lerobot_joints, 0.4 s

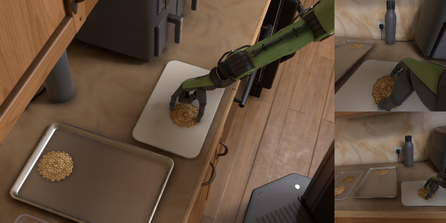R joints -17 26 107 -46 80, 443 -304 933, 41 33 -85, 62 -78 0, 50, tips 17 2 125, 16 90 125, 6 44 66, -10 41 58. Torso joints 886. Camera 891 469 2169, -26 -52 -81, -91 41 3
{"j1.pos": -17.4, "j2.pos": 25.7, "j3.pos": 106.8, "j4.pos": -45.9, "j5.pos": 80.1, "grip.pos": 53, "thumb_x.pos": 16.6, "thumb_y.pos": 1.6, "thumb_z.pos": 124.9, "index_x.pos": 15.6, "index_y.pos": 90.0, "index_z.pos": 125.4, "middle_x.pos": 6.0, "middle_y.pos": 44.1, "middle_z.pos": 65.9, "ring_x.pos": -10.1, "ring_y.pos": 41.1, "ring_z.pos": 57.7, "t1.pos": 885.8}

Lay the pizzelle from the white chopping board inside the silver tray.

{"j1.pos": -17.5, "j2.pos": 26.0, "j3.pos": 108.0, "j4.pos": -47.3, "j5.pos": 80.6, "grip.pos": 37, "thumb_x.pos": 15.4, "thumb_y.pos": 12.2, "thumb_z.pos": 124.8, "index_x.pos": 15.4, "index_y.pos": 80.2, "index_z.pos": 125.5, "middle_x.pos": 6.0, "middle_y.pos": 45.1, "middle_z.pos": 62.8, "ring_x.pos": -10.1, "ring_y.pos": 41.5, "ring_z.pos": 56.8, "t1.pos": 885.7}
